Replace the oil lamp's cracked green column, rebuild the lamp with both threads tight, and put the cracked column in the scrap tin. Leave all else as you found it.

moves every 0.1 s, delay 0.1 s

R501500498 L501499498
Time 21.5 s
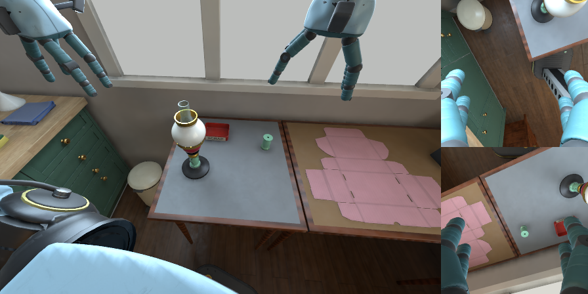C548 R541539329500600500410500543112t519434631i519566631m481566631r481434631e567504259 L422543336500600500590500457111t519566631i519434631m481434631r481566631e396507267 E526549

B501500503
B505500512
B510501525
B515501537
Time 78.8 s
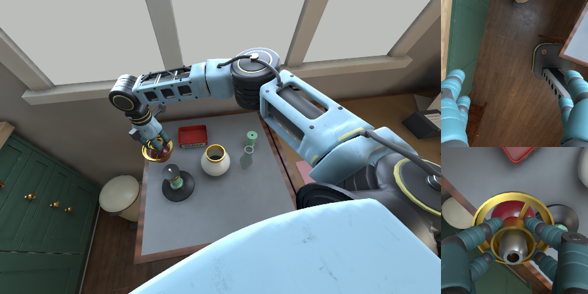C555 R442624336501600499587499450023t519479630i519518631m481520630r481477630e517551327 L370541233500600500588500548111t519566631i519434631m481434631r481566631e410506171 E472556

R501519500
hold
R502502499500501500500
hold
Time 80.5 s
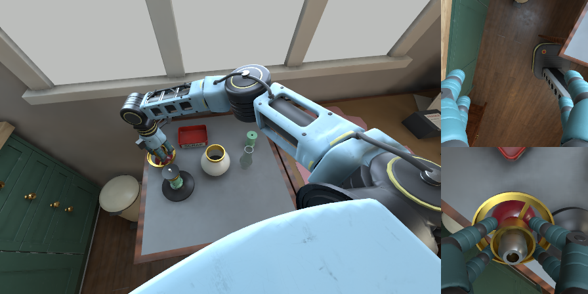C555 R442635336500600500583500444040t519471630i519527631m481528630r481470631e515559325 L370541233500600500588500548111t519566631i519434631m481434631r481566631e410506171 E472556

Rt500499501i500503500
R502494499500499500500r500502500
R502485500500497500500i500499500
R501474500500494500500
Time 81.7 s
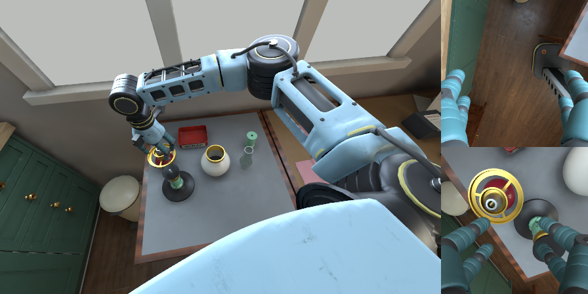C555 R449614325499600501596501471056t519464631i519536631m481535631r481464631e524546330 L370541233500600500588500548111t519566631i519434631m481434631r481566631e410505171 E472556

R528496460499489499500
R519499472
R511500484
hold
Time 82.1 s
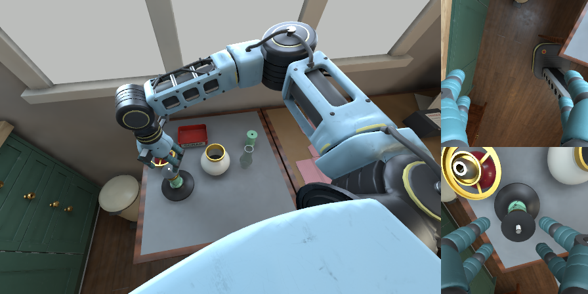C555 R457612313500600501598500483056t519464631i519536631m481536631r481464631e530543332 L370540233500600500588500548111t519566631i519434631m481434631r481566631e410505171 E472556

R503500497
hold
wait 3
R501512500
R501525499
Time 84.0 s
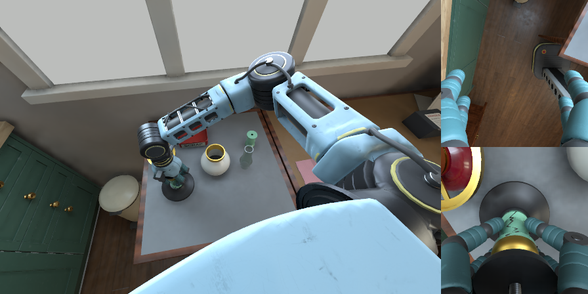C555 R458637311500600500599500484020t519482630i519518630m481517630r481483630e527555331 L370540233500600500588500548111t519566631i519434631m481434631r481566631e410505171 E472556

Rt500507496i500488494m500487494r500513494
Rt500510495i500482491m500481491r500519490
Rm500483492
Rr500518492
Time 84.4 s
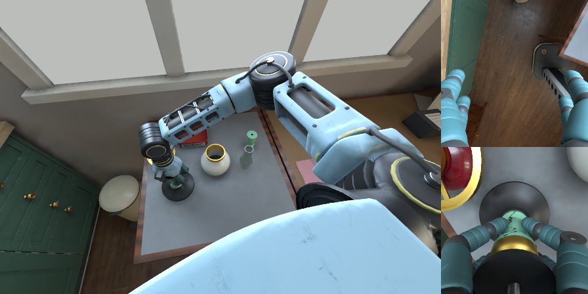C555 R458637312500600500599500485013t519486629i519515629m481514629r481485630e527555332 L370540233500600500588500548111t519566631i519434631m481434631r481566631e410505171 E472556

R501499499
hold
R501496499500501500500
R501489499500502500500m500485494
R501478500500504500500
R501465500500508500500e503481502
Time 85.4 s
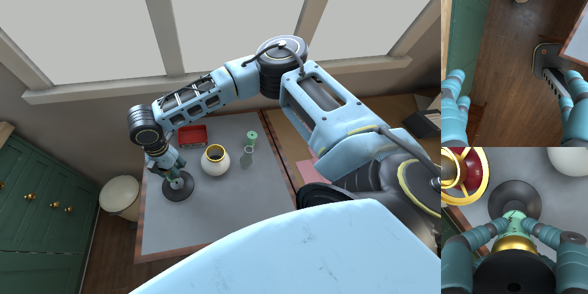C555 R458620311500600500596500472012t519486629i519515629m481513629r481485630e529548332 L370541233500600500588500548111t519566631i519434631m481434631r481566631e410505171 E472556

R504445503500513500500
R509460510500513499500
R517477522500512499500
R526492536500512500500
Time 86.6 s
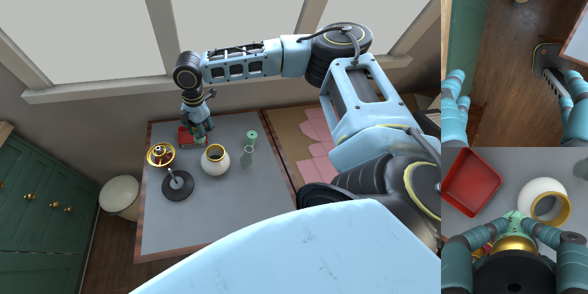C555 R481613346499600499576500435012t519486629i519515629m481513629r481485630e555543335 L370540233500600500588500548111t519566631i519434631m481434631r481566631e410506171 E472556

R536535550501513499500
R535538548501513500500t499507497i501483492r501518491e509515499
R531542542501512500500
R526547535501512500500
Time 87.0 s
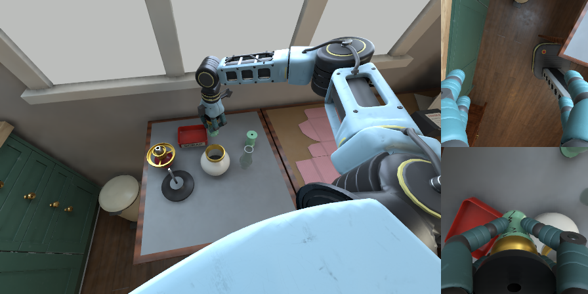C555 R492625362500600499566499425012t519486629i519515629m481513629r481485630e560549334 L370540233500600500588500548111t519566631i519434631m481434631r481566631e410506171 E472556

R518545524501511500500
R510537513501509500500
R504524505501506500500
R501512500
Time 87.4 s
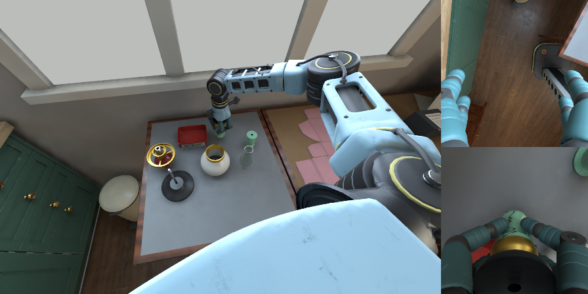C555 R498640370500600499557499418012t519486629i519514629m481513629r481485629e559555334 L370540233500600500588500548111t519566631i519434631m481434631r481566631e410506171 E472556

hold
hold
hold
hold
hold
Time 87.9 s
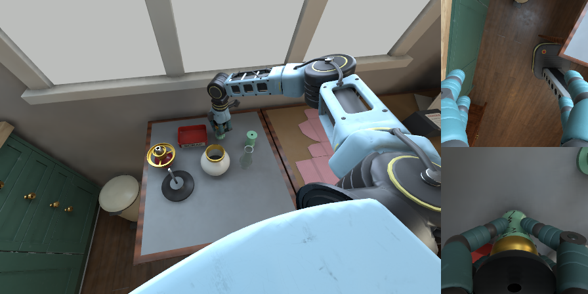C555 R498642371500600500555500417012t519486629i519514629m481513629r481485629e559557334 L370541233500600500588500548111t519566631i519434631m481434631r481566631e410506171 E472556

hold
hold
R500499499
Rt500506498i501484492m501485493r501518491
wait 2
R501504499
R501510499t499505499i501488495m501489496r501514494
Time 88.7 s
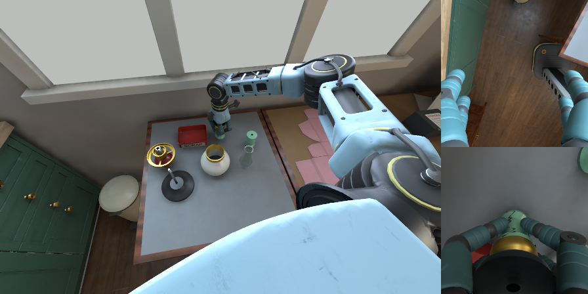C555 R498642370500600500555500417012t519486629i519514629m481513629r481485630e558557334 L370541233500600500588500548111t519566631i519434631m481434631r481566631e410506171 E472556

R501510499t500502499i500496498m500496498r500505498
Rt500499500i500501500m500501500r500499500
Rt500497500i500503500m500503500r500497500
Rt500495500i500504500m500505500r500495500
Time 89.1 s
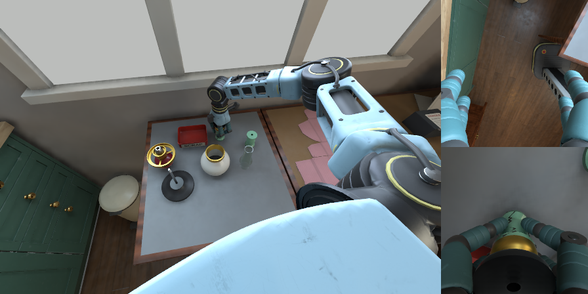C555 R498645371500600500555500417014t519485629i519516629m481514629r481484630e558559334 L370541233500600500588500548111t519566631i519434631m481434631r481566631e410506171 E472556

Rt500480501i500519501m500521501r500481500
Rt499476501i500521501m500525501r500478500
Rt499484501i500516501m500517501r500485501
Rt500495501i500507501
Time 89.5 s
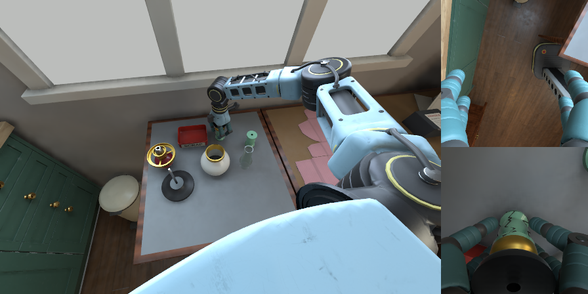C555 R498645371500600500555500417044t519469630i519529630m481529630r481470630e558559334 L370541233500600500588500548111t519566631i519434631m481434631r481566631e410506171 E472556

R501497499r500499501
R501484499
R501467499t500501500e506482501
R501449499
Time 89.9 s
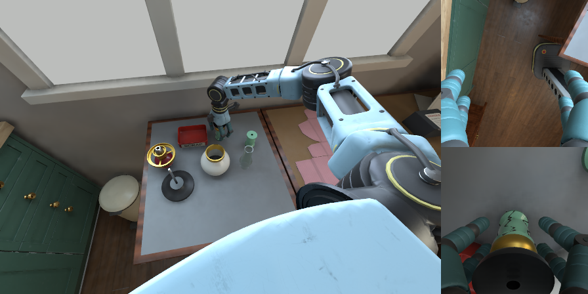C555 R498644370500600500555500417056t519464631i519536631m481536631r481464631e558558334 L370541233500600500588500548111t519566631i519434631m481434631r481566631e410506171 E472556

R502440499500501500500
R506447497500502500500
R514461495t500505500i500495500m500495501r500505500
R528479492499502500500t500504499i500494499m500494500r500506499
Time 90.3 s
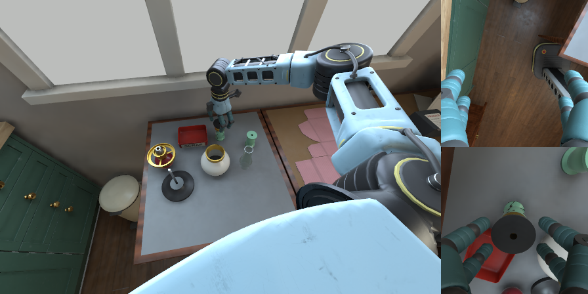C555 R498627370500600501555501416056t519464631i519536631m481536631r481464631e562551334 L370541233500600500588500548111t519566631i519434631m481434631r481566631e410506171 E472556

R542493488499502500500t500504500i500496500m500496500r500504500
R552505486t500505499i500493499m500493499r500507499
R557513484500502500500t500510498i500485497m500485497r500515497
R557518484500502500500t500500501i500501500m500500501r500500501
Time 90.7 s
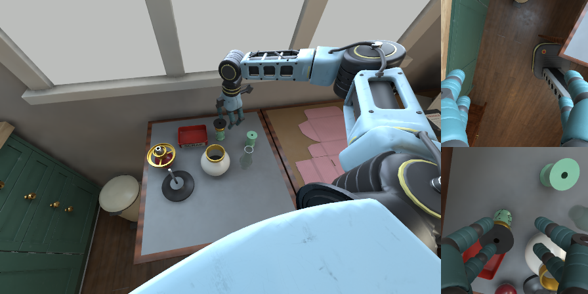C555 R509623367500600500553500415045t519469631i519531631m481531631r481469631e574549330 L370541233500600500588500548111t519566631i519434631m481434631r481566631e410506171 E472556

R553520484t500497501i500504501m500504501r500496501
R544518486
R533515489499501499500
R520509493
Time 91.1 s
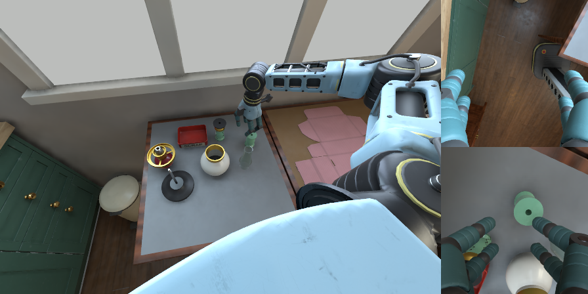C555 R526629363499600501551501414043t519470631i519529631m481530631r481471631e588551323 L369541233500600500588500548111t519566631i519434631m481434631r481566631e409506171 E472556

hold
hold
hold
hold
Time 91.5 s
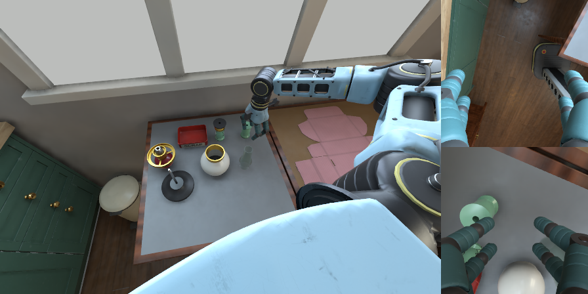C555 R531631361500600500551500414045t519469631i519531631m481531631r481469631e591552321 L369541233500600500588500548111t519566631i519434631m481434631r481566631e409506171 E472556

hold
R497500509500502500500
R494500519500504500500e486497511
R492500526500507500500
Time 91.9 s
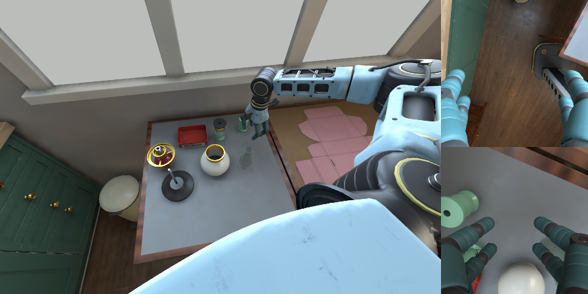C555 R531631362500600500550500414045t519469631i519531631m481531631r481469631e591552321 L369541233500600500588500548111t519566631i519434631m481434631r481566631e409506171 E472556

R492500528501509500500
R493499527501509500500
R494499525501507500500
R496499517
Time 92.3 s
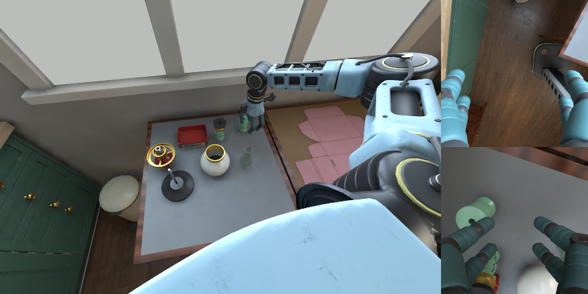C555 R528632371500600500543499410045t519469631i519531631m481531631r481469631e585551325 L369541233500600500588500548111t519566631i519434631m481434631r481566631e409506171 E472556

hold
R499500503501501500500
hold
hold
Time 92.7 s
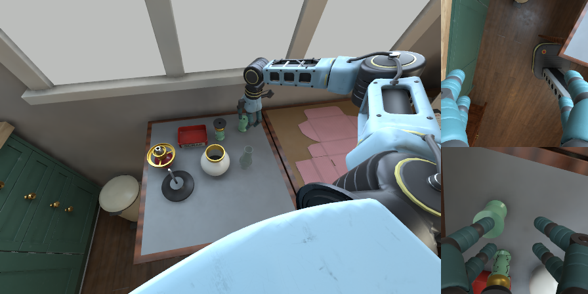C555 R527632375500600500539500408045t519469631i519531631m481531631r481469631e581552327 L369541233500600500588500548111t519566631i519434631m481434631r481566631e409506171 E472556

hold
R499499505500501500500
R497499512500503500500
R496499516500506500500
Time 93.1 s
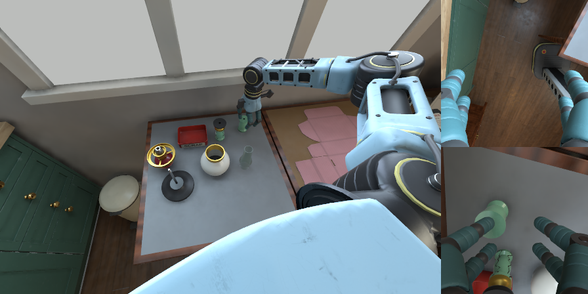C555 R527632376500600500539500408045t519469631i519531631m481531631r481469631e581552327 L369541233500600500588500548111t519566631i519434631m481434631r481566631e409506171 E472556

R496499517500508501500
R496499516500508501500
R496499515
R498499510501503500500
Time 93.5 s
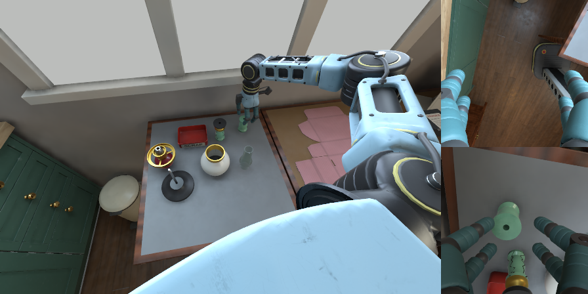C555 R525631382500600500531500405045t519469631i519531631m481531631r481469631e577552329 L369541233500600500588500548111t519566631i519434631m481434631r481566631e409506171 E472556

hold
hold
hold
hold
R501510500
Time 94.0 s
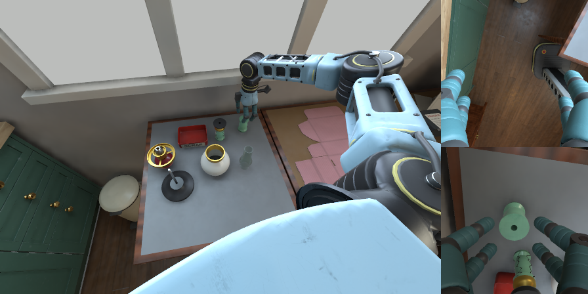C555 R525631384500600500530500404045t519469631i519531631m481531631r481469631e575553330 L370541233500600500588500548111t519566631i519434631m481434631r481566631e409506171 E472556

R501521500
R500530500e490509503
R500532499500500500500t500506500i500494500m500494500r500506500
R501528499t500501500i500497500m500498500r500503500
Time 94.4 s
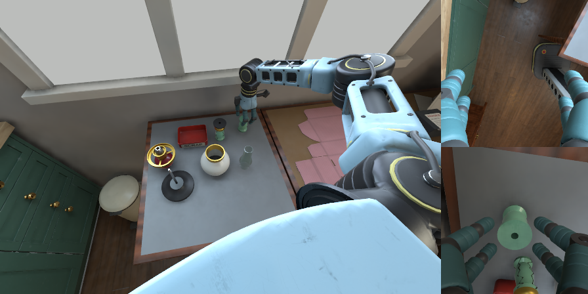C555 R525638384500600500530500404045t519469631i519531631m481531631r481469631e573554331 L369541233500600500588500548111t519566631i519434631m481434631r481566631e409506171 E472556

R501521499t500506499i500489498m500490498r500510498
R501512499t500505500i500494500m500495500r500506500
Rt500511500i500489500m500489500r500511500
Rt500511501i500489501m500489501r500511501
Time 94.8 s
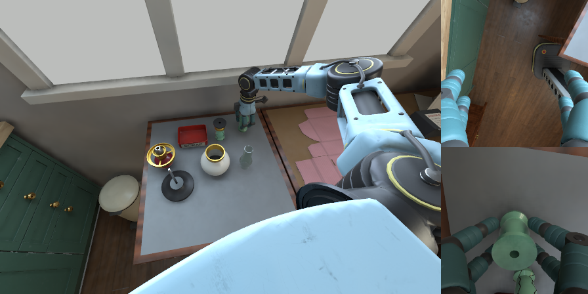C555 R525644384500600500529500404030t519476631i519522631m481524631r481477631e570557331 L370540233500600500588500548111t519566631i519434631m481434631r481566631e410506171 E472556

R500500499500499500500t500511500i500490500m500489500r500510500
Rt500502499i500495498m500495498r500505498
Rt500506496i500488494m500488494r500513494
Rt500507496i500486493m500486493r500514493
